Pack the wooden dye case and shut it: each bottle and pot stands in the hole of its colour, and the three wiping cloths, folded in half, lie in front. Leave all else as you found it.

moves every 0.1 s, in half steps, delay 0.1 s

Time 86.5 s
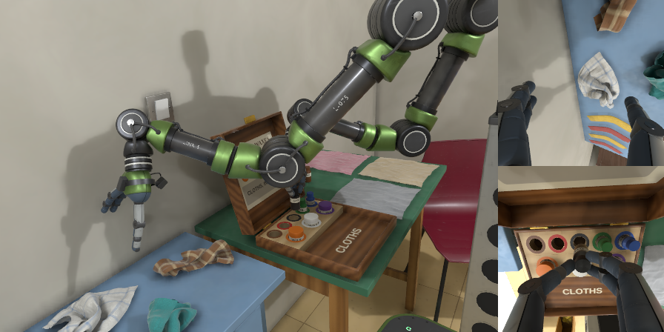C520 R526613491501600500558500581013t500484645i512515646m488514646e619583506 L417595429452588500561533428126t500575645i512426647m488426647e515566435

R499524501
R499520501
R499514501
hold
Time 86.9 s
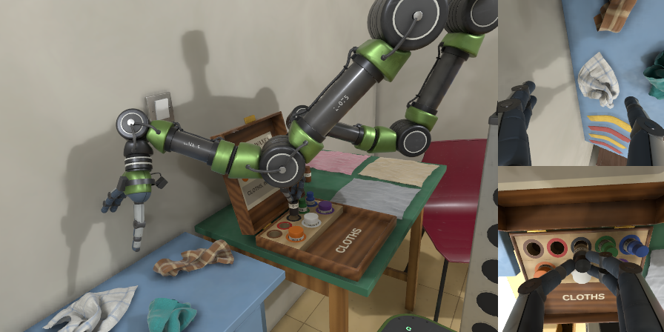C520 R525617492500600500558500581013t500484645i512515646m488514646e619583507 L417595429452588500561533428126t500575645i512426647m488426647e515566435

hold
hold
R501500499503500500500
R503502497
R503502497506500500500
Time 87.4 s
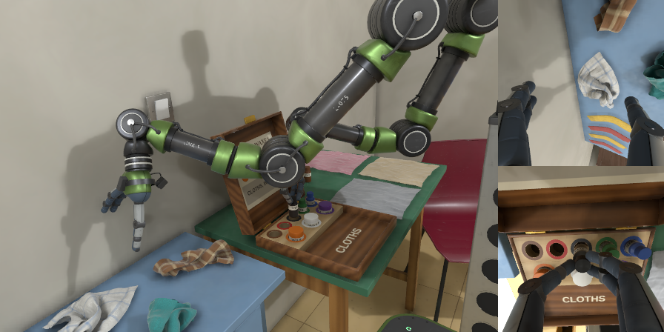C520 R524618492500600501558499581013t500484645i512515646m488514646e619583506 L417595429452588500561533428126t500575645i512426647m488426647e515566435

R503502497
R503502497
R501504499
R503506500
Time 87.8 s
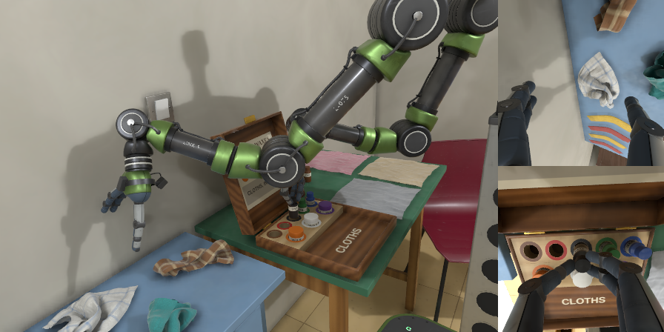C520 R524619491500600503558498581013t500484645i512515646m488514646e619583506 L417595429452588500561533428126t500575645i512426647m488426647e515566435

R503508500
R503510500
R503510500
R503510500
